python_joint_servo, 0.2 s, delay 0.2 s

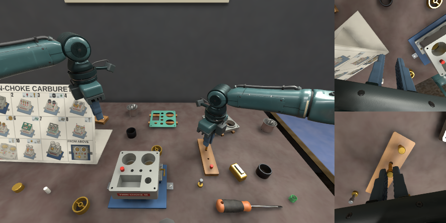R joints 91 33 -105 85 93 -75 12, 516 -160 69, 0 1 -100, 65 -76 -1, 12. L joints 105 43 -99 88 101 -91 -5, 510 229 212, 0 0 -100, -77 -64 0, 22. Torso joints 376. Base. Head 0 37. Camera 116 0 518, 80 0 -60, 0 -100 0
right.servo_j([1.591, 0.568, -1.840, 1.485, 1.617, -1.304, 0.206])
right.gripper.move(0.012)
left.servo_j([1.827, 0.751, -1.728, 1.544, 1.756, -1.594, -0.093])
left.gripper.move(0.022)
torso.move(0.376)
base.move(0.000, 0.000, 0.000)
head.move(-0.002, 0.646)

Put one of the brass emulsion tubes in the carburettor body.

right.servo_j([1.709, 0.504, -1.790, 1.616, 1.689, -1.402, 0.386])
right.gripper.move(0.009)
